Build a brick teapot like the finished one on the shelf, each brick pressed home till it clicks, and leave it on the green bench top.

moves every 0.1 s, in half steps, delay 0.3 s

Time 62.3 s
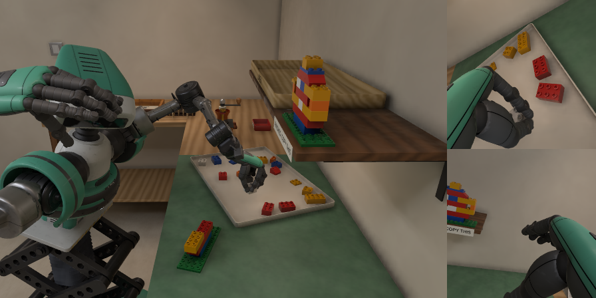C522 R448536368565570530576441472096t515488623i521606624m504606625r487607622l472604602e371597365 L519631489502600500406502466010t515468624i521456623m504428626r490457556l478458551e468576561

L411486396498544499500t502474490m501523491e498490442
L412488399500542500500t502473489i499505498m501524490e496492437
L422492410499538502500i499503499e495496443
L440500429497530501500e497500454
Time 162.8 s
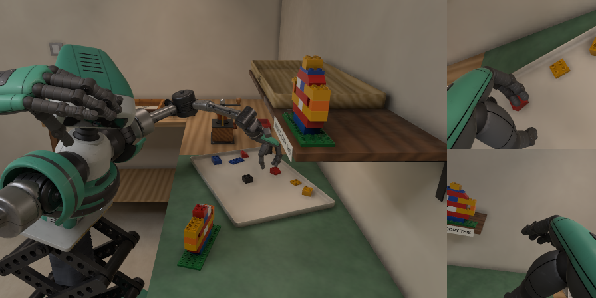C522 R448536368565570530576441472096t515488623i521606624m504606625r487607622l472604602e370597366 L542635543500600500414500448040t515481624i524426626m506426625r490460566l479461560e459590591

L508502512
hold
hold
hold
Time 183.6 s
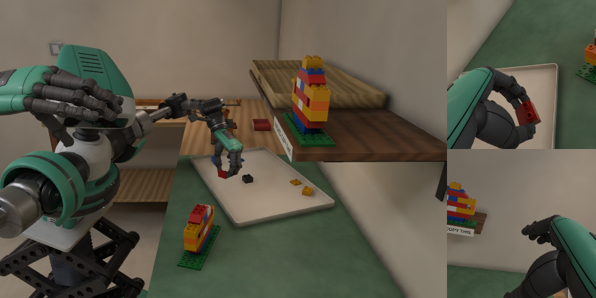C522 R448536368565570530576441472096t515488623i521606624m504606625r487607622l472604602e370597366 L499622500490598486420500560026t515474624i524433625m506433625r490457556l478458551e451595600

L458472369498468499500e542436365
L461478379497470501500e527446367
L466488401498476499500t504469488i498515495
L475496429500482500500
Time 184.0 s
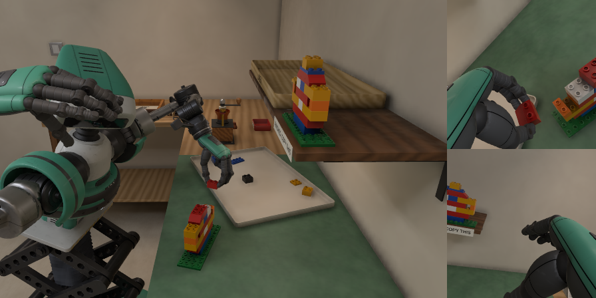C522 R448536368565570530576441472096t515488623i521606624m504606625r487607622l472604602e370597366 L491616473494598484409501541026t515474624i524433625m506433625r490457556l478458551e464582579

L487500466
hold
L501500503498500499500
L499500502
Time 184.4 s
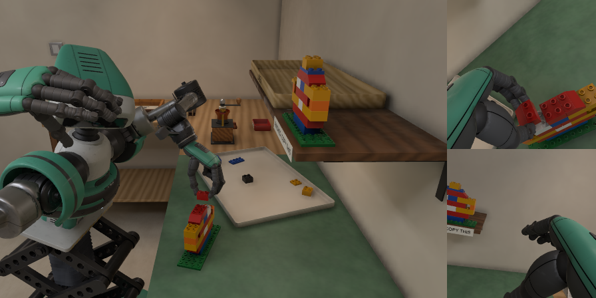C522 R448536367565570530576441472096t515488623i521606624m504606625r487607622l472604602e370597366 L485614455496598483404501527025t515474624i523433625m506434625r490457556l478458551e468574556

hold
hold
hold
L501510503499506502500
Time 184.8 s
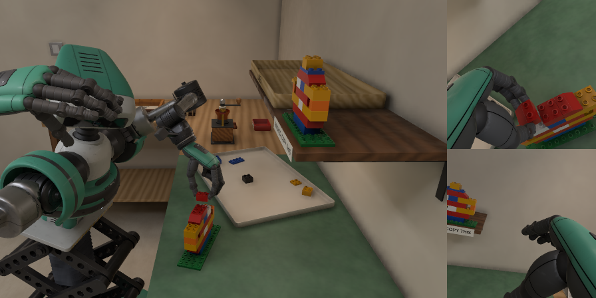C522 R448536368565570530576441472096t515488623i521606624m504606625r487607622l472604602e370597366 L485614454497598482403501525025t515474624i523433625m506433625r490457556l478458551e468573554

L502520505497510501500
L503528503497510501500
L500528500
L499522497
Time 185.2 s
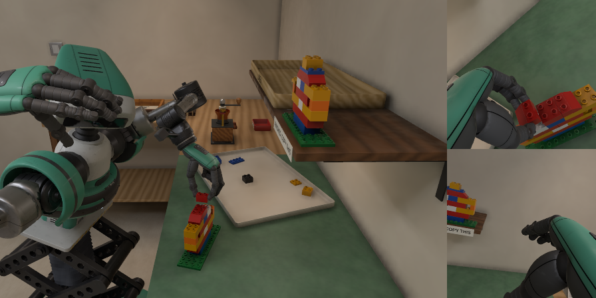C522 R448536368565570530576441472096t515488623i521606624m504606625r487607622l472604602e370597366 L485615454496598482404501528025t515474624i523433625m506433625r490457556l478458551e469574554

L498514499
L498506499
L500506500
L500510500
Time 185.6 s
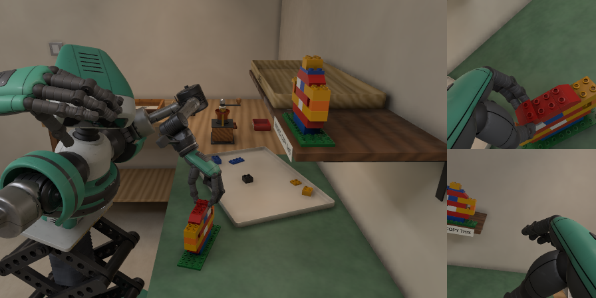C522 R448536368565570530576441472096t515488623i521606624m504606625r487607622l472604602e370597366 L485621454495598481405501531025t515474624i523433625m506433625r490457556l478458551e470577556

L500516500e499498497
L500520500
L500522500
L500520500502500501500
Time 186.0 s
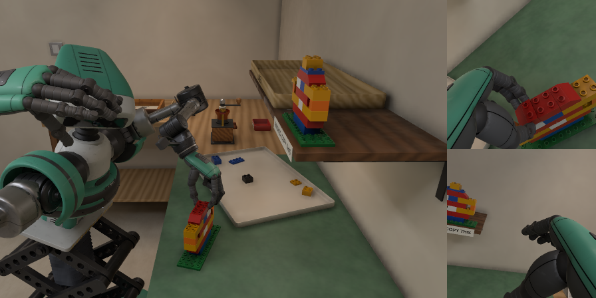C522 R448536368565570530576441472096t515488623i521606624m504606625r487607622l472604602e370597366 L485622454495598481405501531025t516474624i523433625m506433625r490457556l478458551e470578556

hold
hold
L500512500t501484496i499508498m500508497
L500504500t500499500i500500501m500501500
L500502500t500501500i500499500m500499500
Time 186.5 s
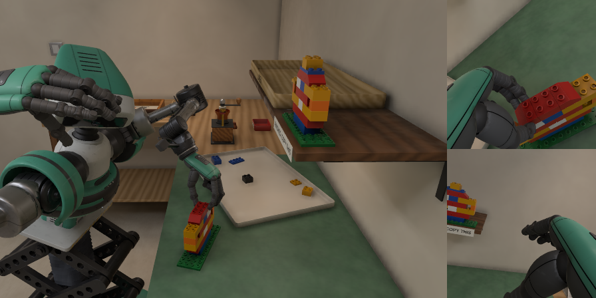C522 R447536368565570530576441472096t515488623i521606624m504606625r487607622l472604602e370597366 L485622454496598480405502530025t516474624i523433625m506434625r490457556l478458551e470577556

L498496499t500501500i500499500m500499500
L498472499t500501500i500498500m500498500
L505448504t500502500i500497500m500498500
L536448523505502498500t500506500i500494500m500494500r500500503l500501503
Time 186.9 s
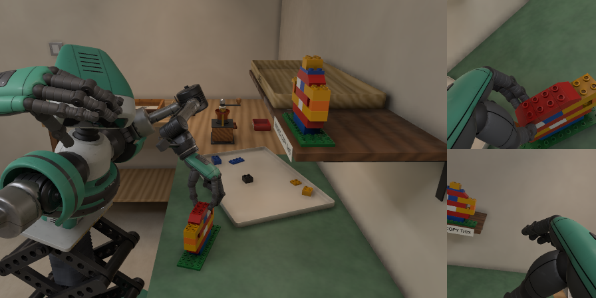C522 R448536368565570530576441472096t515488623i521606624m504606625r487607622l472604602e370597366 L485623454495598481405501531029t516476624i523431626m506432625r490457556l478458551e470577556

L569468547511504496500t500505500i500496500m500495500r500501504
L595502563515504496500t499503500i500498500r500502507l501502506e496508538
L603530569516504494500t499500500l501501503
L605546570516506494500r500499503l500500503
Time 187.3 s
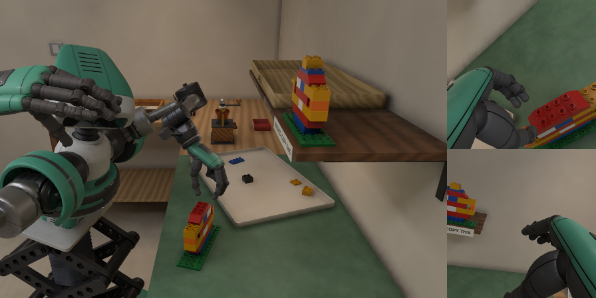C522 R447536368565570530576441472096t515488623i521606624m504606625r487607622l472604602e370597366 L489614457496599484405501531038t516480624i524427626m507428625r490458558l478459552e469575557

L605550570516506494500r500500502l500500502
L605554570516506494500r500500502
L603554569517506492500
L599556567517504492500r500500501l501500501e502522514
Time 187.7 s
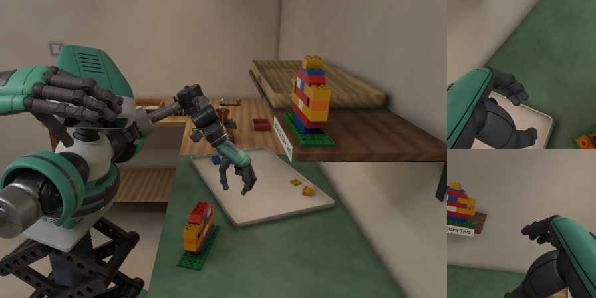C522 R448536368565570530576441472096t515488623i521606624m504606625r487607622l472604602e370597366 L510620471498600495406500535040t515481624i524426626m507426625r490459563l478460557e469579565

L597552566515504491500r500501501
L601532568515506491500
L607514573515506491500l500501501
L612502573517506492500
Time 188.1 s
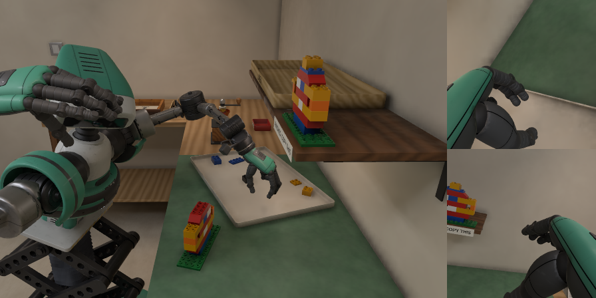C522 R448536368565570530576441472096t515488623i521606624m504606625r487607622l472604602e370597366 L528630484502600505408500538040t515481624i524426626m507426625r490459565l478460558e470586569

L612504573517506492500
L607506569516506490500e511512472
L600510565515504491500e509510465
L583510555512504492500e512514464
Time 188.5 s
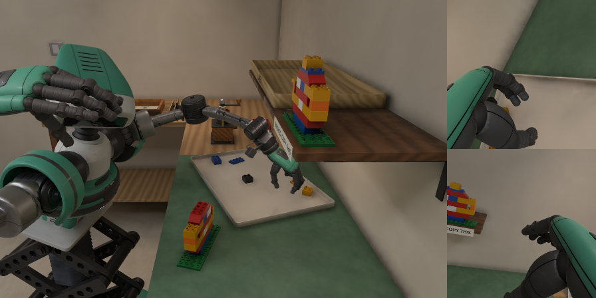C522 R448536368565570530576441472096t515488623i521606624m504606625r487607622l472604602e370597366 L552635501507598517409499542040t515481624i524426626m507426625r490460566l478461560e471590568

L563510540510504493500
L535504520
hold
L501496498
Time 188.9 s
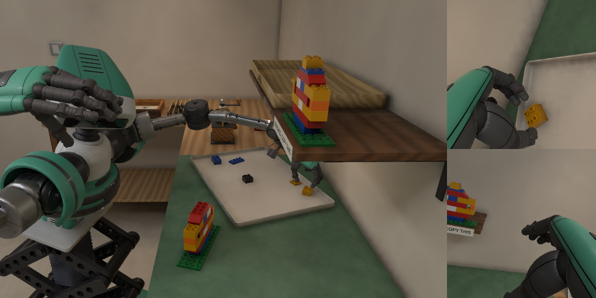C522 R448536368565570530576441472096t515488623i521606624m504606625r487607622l472604602e370597366 L571637515512596526411499545040t515481624i524426626m507426625r490460566l478461560e474593561

hold
hold
L496524498t500495500i500505500m500505500
L494544499
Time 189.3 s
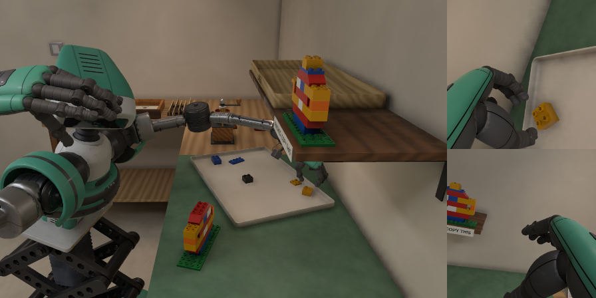C522 R448536368565570530576441472096t515488623i521606624m504606625r487607622l472604602e370597366 L574637516514595528411500546040t515481624i524426626m507426625r490460566l478461560e475594559

L493548501t500495500i500506500m500505500
L497534501t500496500i500506500m500505500
L500516500498500499500t500496500i500506500m500505500
L500508500t500499500i500501500m500501500
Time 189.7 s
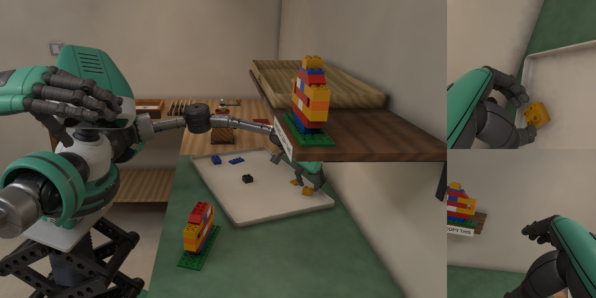C522 R448536368565570530576441472096t515488623i521606624m504606625r487607622l472604602e370597366 L574643516514595528411500546032t515477624i524430626m507430625r490460566l478461560e475596560

Lt501487497i499506498m500505498r500500499l501500499
L499498502t503475492i498511496m499510495r500500497l501500497
L500472500t504468488i498516495m499514494
L495446506m499514494r500500497l501500497
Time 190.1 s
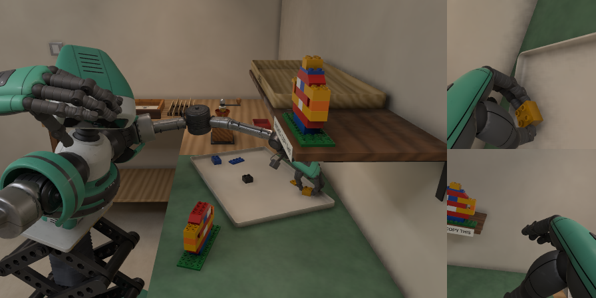C522 R448536368565570530576441472096t515488623i521606624m504606625r487607622l472604602e370597366 L574646516515595527411501546029t514476625i524433626m507432626r490460566l478461560e475598561

L468444536500506500500t504469489i498517495m499515494r500500497l501499497e481470557
L438460573500512500500e461474610
L417480601500518500500r500500497l500500498e440492642
L406490609497520501500r500499497l500500498e424508643
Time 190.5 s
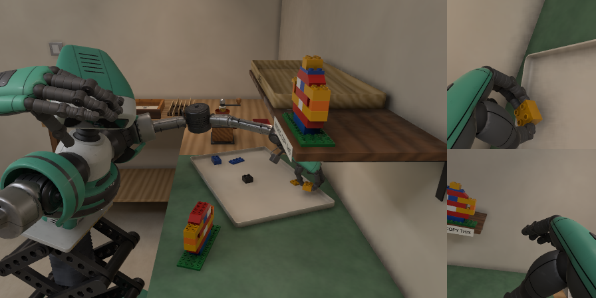C522 R448536368565570530576441472096t515488623i521606624m504606625r487607622l472604602e370597366 L573641516514595527411500546026t515474624i523433625m506433625r490460563l479461557e475596561

L403498612499522502500e411514633
L403496612499520502500
L401500611499520502500t503469488r500499498l500499498
L403500612499520502500
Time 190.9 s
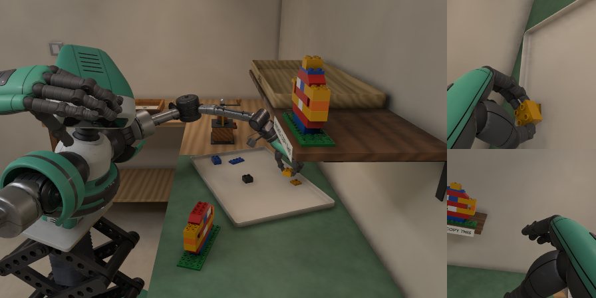C522 R448536368565570530576441472096t515488623i521606624m504606625r487607622l472604602e370597366 L556636536519595524418502557026t515474624i523433626m505433625r490460559l479460553e463594586

L403502612499522502500
L403504612499522502500r500499499l500499499
L405506608499520502500
L412508603499518502500
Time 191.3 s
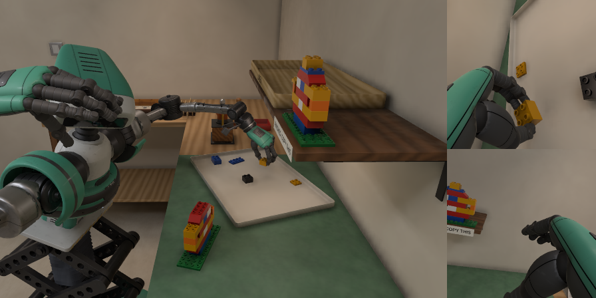C522 R448536368565570530576441472096t515488623i521606624m504606625r487607622l472604602e370597366 L536636558523595521427502568025t515474624i523433626m505433625r490459557l478459551e442599608

L430522582498516504500r499499499e413534518
L451532559499512502500e439528508
L473528530501506503500e469520501
hold
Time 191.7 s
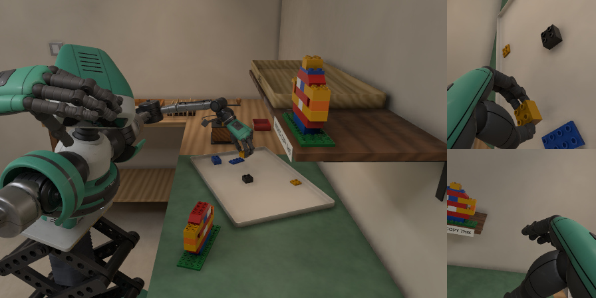C522 R448536368565570530576441472096t515488623i521606624m504606625r487607622l472604602e370597366 L518637578526595518437503577025t515474624i523433626m505433625r490458556l478459551e418607618

hold
hold
hold
L497506501499502502500
